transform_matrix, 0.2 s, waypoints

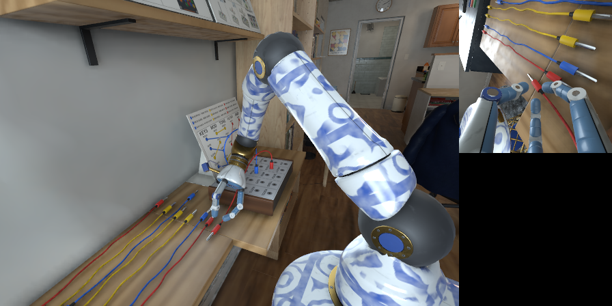R 453 -56 45, -1 71 -70, 3 -70 -71, 26, tips 0 -21 146, 18 11 146, -18 11 146. Base. Camera 120 356 459, 53 -76 -39, -83 -56 -4
matrix: 1.000 0.028 -0.013 0.453 0.029 -0.703 0.711 -0.056 0.010 -0.711 -0.703 0.045; gripper: 0.026; thumb: 0.000 -0.021 0.146; index: 0.018 0.011 0.146; middle: -0.018 0.011 0.146
base: 0.000 0.000 0.000

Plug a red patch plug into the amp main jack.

matrix: 1.000 0.014 0.001 0.447 0.009 -0.704 0.711 -0.039 0.011 -0.710 -0.704 0.033; thumb: 0.000 -0.022 0.147
